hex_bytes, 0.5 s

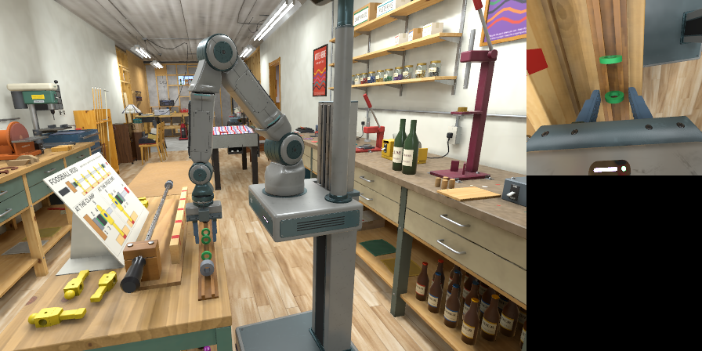R -200 438 892, -1 100 -1, 98 1 20, 45. Base. Camera 457, -1 25 97, 100 3 0

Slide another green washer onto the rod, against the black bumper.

7FC7FE7D9800800800FFF800800800
